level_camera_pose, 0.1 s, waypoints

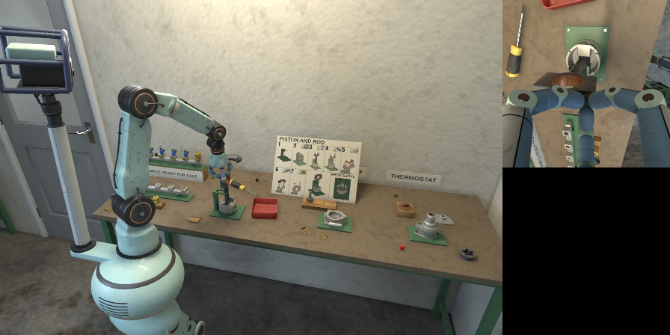R -154 792 1332, 5 99 14, -71 14 -69, 7, tips 0 -11 133, 10 6 133, -11 6 133. Base. Camera 996, -2 49 87, 100 3 0
R461698583505599514429514431007t500500500i500500500m500500500 B500500500

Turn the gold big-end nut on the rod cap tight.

R462697583503599511429510430014t500496500i504502500m496502500 B500499500
